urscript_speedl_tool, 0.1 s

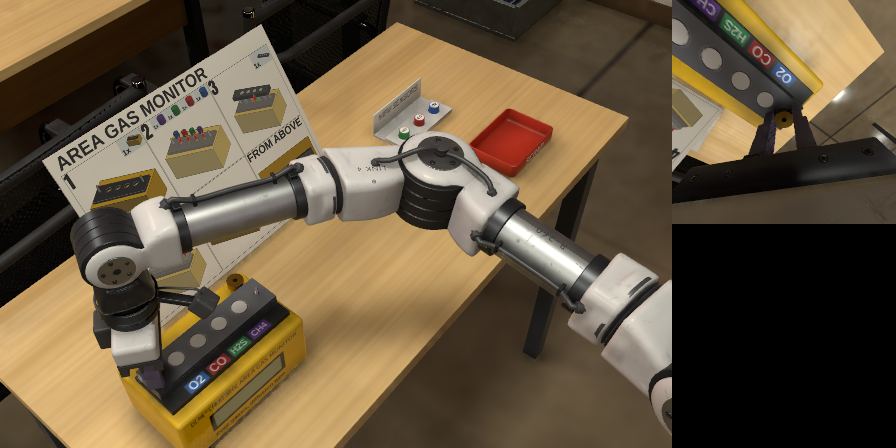R -252 784 499, -1 100 -1, 21 -1 -98, 23. Base. Camera 925, -3 73 68, 100 4 0

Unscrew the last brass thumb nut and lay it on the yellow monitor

speedl(in_tool([0.000, 0.000, 0.000, -0.01, -0.04, -1.18]), a=5)
rq_move(168)
set_base([0.000, 0.000, 0.00])
